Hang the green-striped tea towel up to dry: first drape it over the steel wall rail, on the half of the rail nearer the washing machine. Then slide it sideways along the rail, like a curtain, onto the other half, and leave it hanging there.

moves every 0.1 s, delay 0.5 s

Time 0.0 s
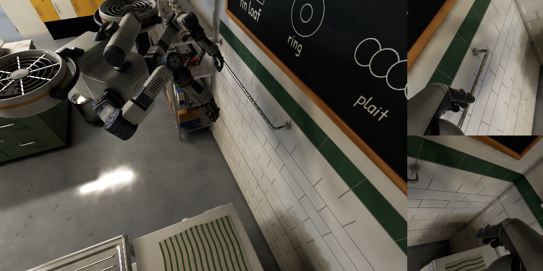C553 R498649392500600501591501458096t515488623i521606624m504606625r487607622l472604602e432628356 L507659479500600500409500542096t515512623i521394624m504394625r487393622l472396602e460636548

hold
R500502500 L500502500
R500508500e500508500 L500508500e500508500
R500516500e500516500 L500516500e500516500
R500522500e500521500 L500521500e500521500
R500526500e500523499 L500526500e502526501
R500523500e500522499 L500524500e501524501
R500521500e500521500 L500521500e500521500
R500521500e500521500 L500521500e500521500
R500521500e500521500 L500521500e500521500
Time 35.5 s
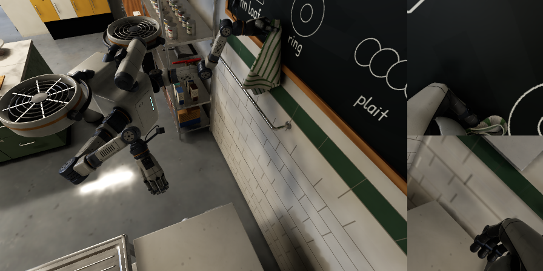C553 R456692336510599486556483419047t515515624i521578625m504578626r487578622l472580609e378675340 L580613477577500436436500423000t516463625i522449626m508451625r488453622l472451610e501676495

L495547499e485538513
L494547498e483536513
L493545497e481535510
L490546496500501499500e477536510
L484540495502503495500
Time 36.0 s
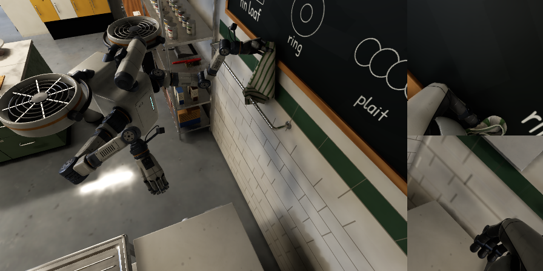C553 R456692336510599486556483419047t515515624i521578625m504578626r487578622l472580609e378675340 L580638477577500436436500423000t516463625i522449626m508451625r488453622l472451610e499699501

L478536492505506491500
L474525491506507488500
L473517491507508486500
L474513491508508485500
L475513491508508485500
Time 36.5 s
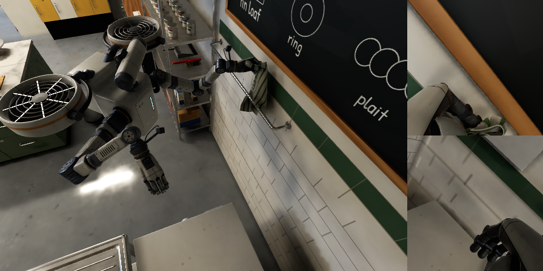C553 R456692336510599486556483419047t515515624i521578625m504578626r487578622l472580609e378675340 L576663475576499435435501424000t516463625i522449626m508451625r488453622l472451610e489719508

L476514492508507486500
L477515492509506486500
L478517491510506485500
L479518492509507485500
L481521493509506486500
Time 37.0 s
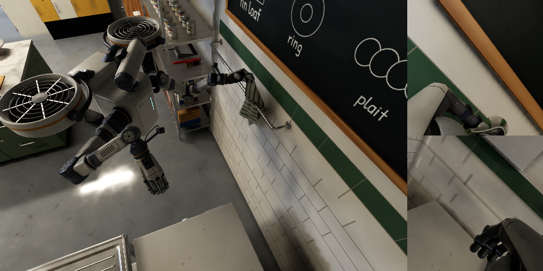C553 R456692336510599486556483419047t515515624i521578625m504578626r487578622l472580609e378675340 L562676470566491425429525435000t516463625i522449626m508451625r488453622l472451610e471734516

L483522493510506486500
L485525494511506486500
L487527495511505486500
L489529495511504486500
L491531495511504486500e495503496
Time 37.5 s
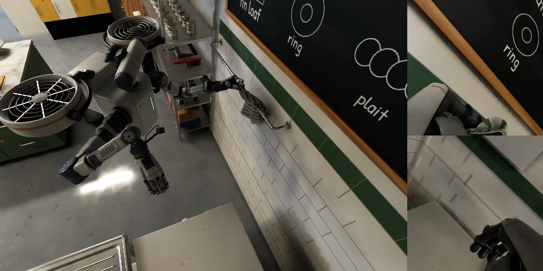C553 R456692336510599486556483419047t515515624i521578625m504578626r487578622l472580609e378675340 L548684466552488416432554450000t516463625i522449626m508451625r488453622l472451610e457739521

L494532497511504486500e500503494
L497532498511504485500
L501534499511503484500
L505533501509502484500
L509533503508501484500
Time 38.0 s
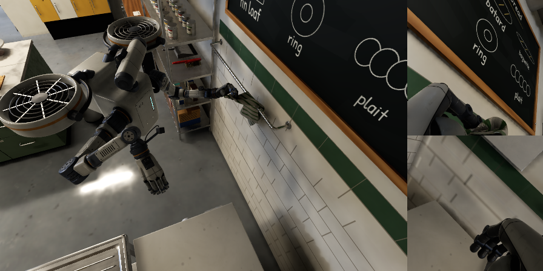C553 R456692336510599486556483419047t515515624i521578625m504578626r487578622l472580609e378675340 L540699463541493409446578469000t516463625i522449626m508451625r488453622l472451610e449741522

L513533503508501484500
L513530503507501486500
L510523503505500489500
L508518503504500491500
L505512502502500494500
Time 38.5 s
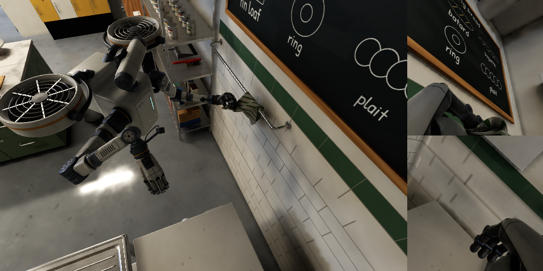C553 R456692336510599486556483419047t515515624i521578625m504578626r487578622l472580609e378675340 L539717462535499406470594488000t516463625i522449626m508451625r488453622l472451610e453742518

L503506501
hold
hold
hold
hold
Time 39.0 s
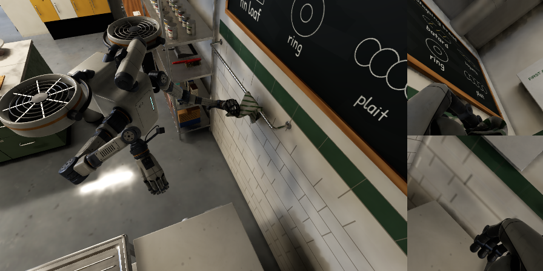C553 R456692336510598486556483419047t515515624i521578625m504578626r487578622l472580609e378675340 L544731464534500406494600498000t517463625i522449626m508451625r488453622l472451610e467739510

hold
hold
hold
hold
hold
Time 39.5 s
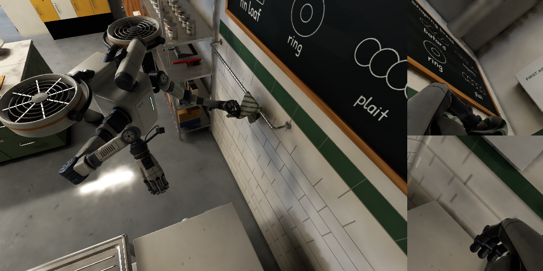C553 R456692336510599486556483419047t515515624i521578625m504578626r487578622l472580609e378675340 L545733464534500406496600498000t517463625i522449626m508451625r488453622l472451610e469738509

hold
hold
hold
hold
hold
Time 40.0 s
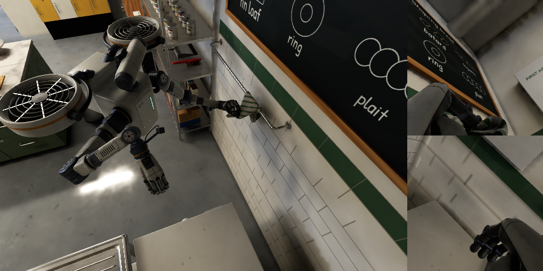C553 R456692336510599486556483419047t515515624i521578625m504578626r487578622l472580609e378675340 L545733464534500406496600498000t517463625i522449626m508451625r488453622l472451610e469738509

hold
hold
hold
hold
hold
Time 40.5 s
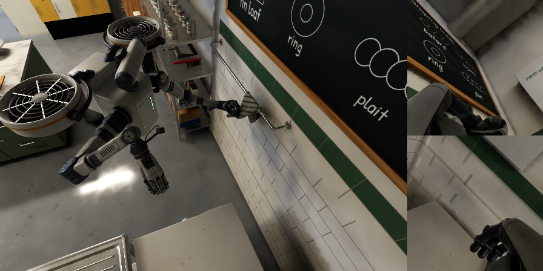C553 R456692336510599486556483419047t515515624i521578625m504578626r487578622l472580609e378675340 L545733464534500406496600498000t517463625i522449626m508451625r488453622l472451610e469738509

Lt502468485i497517492m497507496r499496501l499496501
Lt499495498i500492502m497489502r498480504l495481503
Lt498530501i500468502m498464502r497461503l497459499
Lt499543500i499455500m498453500r500456499l500460496
Lt500544499i498464498m498461498
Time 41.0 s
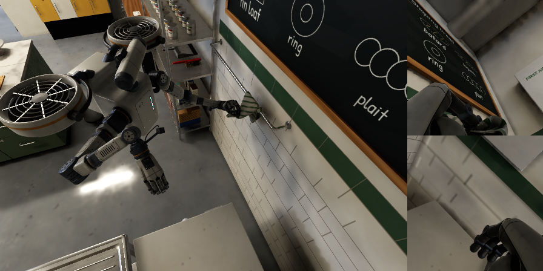C553 R456692336510599486556483419047t515515624i521578625m504578626r487578622l472580609e378675340 L545733464534500406496600498000t517463625i522449626m508451625r488453622l472451610e469738509

Lt500522497i498479496m499481497r503485497l502488496
Lr501493498l503495498
hold
Li500499500r500498499l502497499
Ll500498499
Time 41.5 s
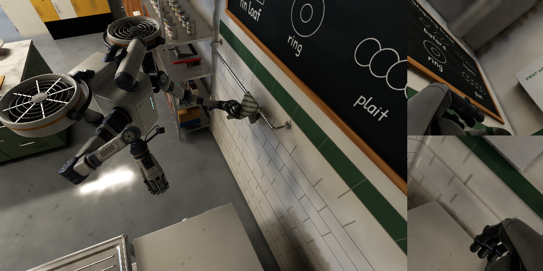C553 R456692336510599486556483419047t515515624i521578625m504578626r487578622l472580609e378675340 L545733464534500406496600498047t515483627i523422629m505420628r485418625l468416611e469738509

Ll499498499
hold
L497500506501499501500
L491499515502497503500l500501500
L484497526503494506500
L478495535504491508500l501501501
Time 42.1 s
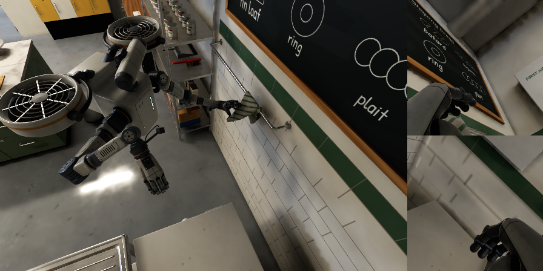C553 R456692336510599486556483419047t515515624i521578625m504578626r487578622l472580609e378675340 L545733464534500406496600498089t515505624i521401625m504401625r487401621l473402605e469738509

L478491535504489509500e449500531
L482485526505488510500e453497525
L487481516505488511500l500499500e458492522
L490478510505488511500
L493477506505488510500
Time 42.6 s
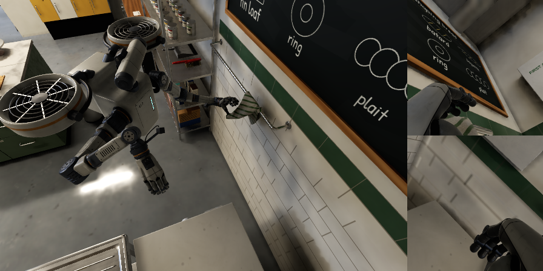C553 R456692336510599486556483419047t515515624i521578625m504578626r487578622l472580609e378675340 L540732473540506409490599502089t515505624i521402625m504401625r487401621l472402605e461740516

L494476502505487510500
L496475500505487511500
L498474500505488511500
L500475500505488510500
L502476499505487511500
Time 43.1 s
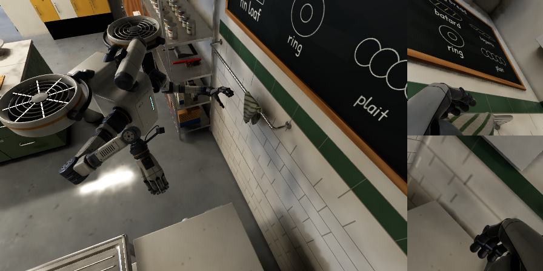C553 R456692336510599486556483419047t515515624i521578625m504578626r487578622l472580609e378675340 L533723484556525421469595508089t515505624i521402625m504401625r487401621l473402606e437736531

L504476499505487511500
L506476498505487511500
L508478498505487510500
L510480498505488510500e528466507
L512481499505488511500e532476501
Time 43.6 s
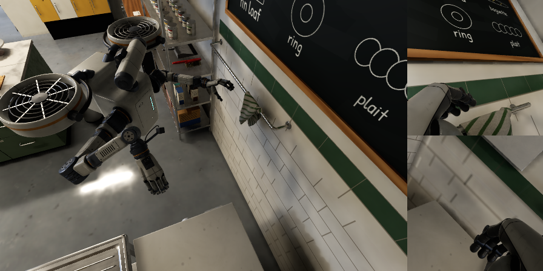C553 R456692336510599486556483419047t515515624i521578625m504578626r487578622l472580609e378675340 L533711485566545439449586507089t515505624i521402625m504401625r487401621l473403606e430722545

L514482499505488512500e537483496
L515484498505487512500e542484492
L516486498506487511500e542480490
L517489497506488511500
L518492497505488511500
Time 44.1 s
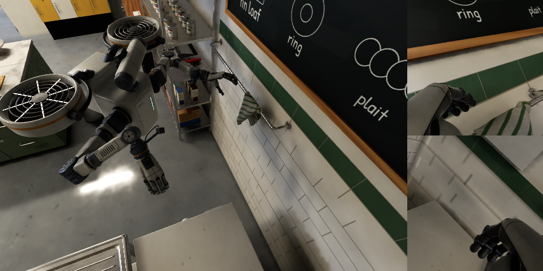C553 R456692336510599486556483419047t515515624i521578625m504578626r487578622l472580609e378675340 L537699484567563460432573501089t515505624i521402625m504401625r487401621l473403606e442697555

L519496497505488511500
L520499497505488511500e530469478
L521503496506488511500e527465475
L522504497506487510500e524465472
L520506497505488510500e521470471
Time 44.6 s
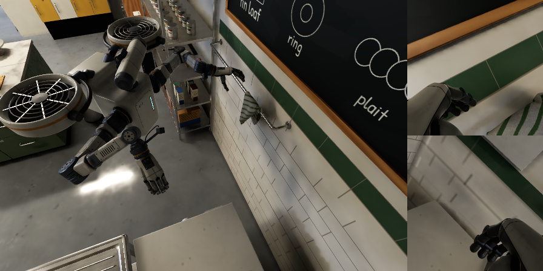C553 R456692336510599486556483419047t515515624i521578625m504578626r487578622l472580609e378675340 L545692483558580483418557491089t515505624i521402625m504401625r487401621l473403606e463686550

L517506497504490508500e517480475
L514505498503493506500
L510504498502495504500
L506502499502497503500
hold
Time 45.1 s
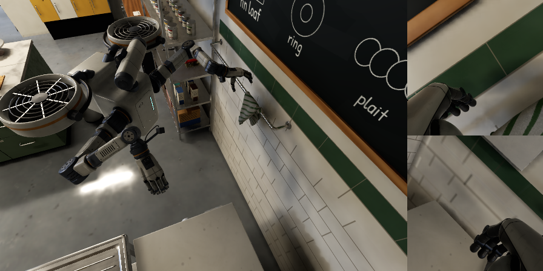C553 R456692336510598486556483419047t515515624i521578625m504578626r487578622l472580609e378675340 L556693482541591504412541476089t515505624i521402625m504401625r487401621l473403606e479669537

hold
hold
hold
L504507497t500493500i500505500m500505500r500505500l500505502
L509516495499500499500e504497493
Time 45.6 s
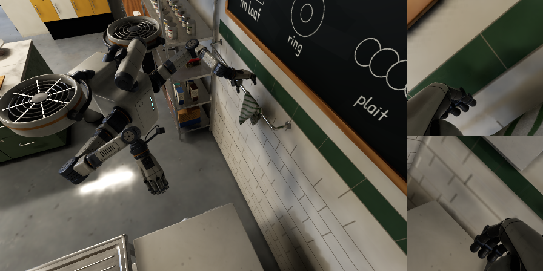C553 R456692336510599486556483419047t515515624i521578625m504578626r487578622l472580609e378675340 L561695481532594512411534468089t515505624i521402625m504401625r487401621l473403606e486662526

L514525494t500494500i500505500m500505500r500506500l500505502e506497490
L515529495t500494500i500505500m500505500r500505500l499506501e507497487
L514534498t500493500i500505500m500505500r500506500l499505500e507498487
L513534501i500505500m500505500r500505500l499503500e507501489
L511530503t500494500i500505500m500505500r500505500e506502491
L509524503t500495500i500505500m500505500r500505500l500503499e505501492
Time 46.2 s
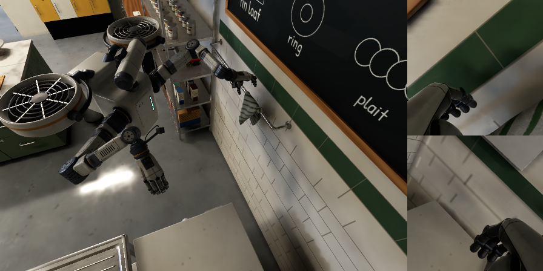C553 R456692336510598486556483419047t515515624i521578625m504578626r487578622l472580609e378675340 L563699480532594512412534468080t515500624i521406625m504405625r487405621l473408608e487661525

L506518502t500495500i500505500m500505500r500505500l500504500e504502494
L504512502t500496500i500505500m500505500r500505500l500505500
L502506501t500496500i500505500m500505500r500505500l500505500
Lt500496500i500505500m500505500r500505500l500505500
Lt500496500i500505500m500505500r500505500l500505500
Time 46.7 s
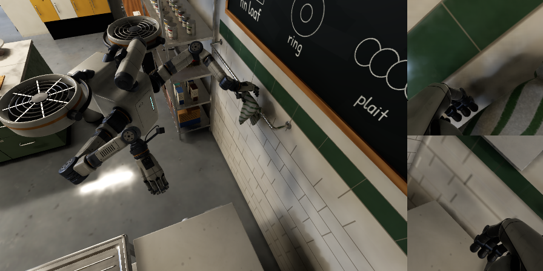C553 R456692336510599486556483419047t515515624i521578625m504578626r487578622l472580609e378675340 L570716480533594512412535468065t515492624i521413625m504412625r487413621l472415609e490661518

Lt500496500i500505500m499505500r500505500l500505500
Lt500496500i500505500m499505500r500505500l500505500
Li500505500m500505500r500505500l500505500
Lt500496500i500505500m500505500r500505500l500505500
Li500505500m500505500r500505500l500505500
